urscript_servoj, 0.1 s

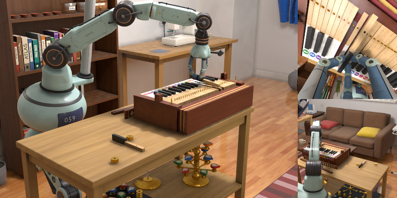R joints -39 45 48 -3 80 131, 479 409 153, -8 3 -100, -3 -100 -3, 15, tips 0 -13 147, 13 10 147, -13 10 146. Torso joints 162. Base. Camera 1543 -1056 602, -66 69 -30, 73 69 -1
servoj([-0.6817, 0.7839, 0.8437, -0.0548, 1.4038, 2.2803])
rq_move(229)
set_thumb([0.000, -0.013, 0.147])
set_index([0.013, 0.010, 0.147])
set_middle([-0.013, 0.010, 0.146])
set_torso([0.162])
set_base([0.000, 0.000, 0.0000])

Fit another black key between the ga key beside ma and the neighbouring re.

servoj([-0.6810, 0.7864, 0.8526, -0.0548, 1.3918, 2.2802])
rq_move(255)
set_thumb([0.000, 0.005, 0.137])
set_index([0.007, -0.003, 0.141])
set_middle([-0.007, -0.002, 0.141])
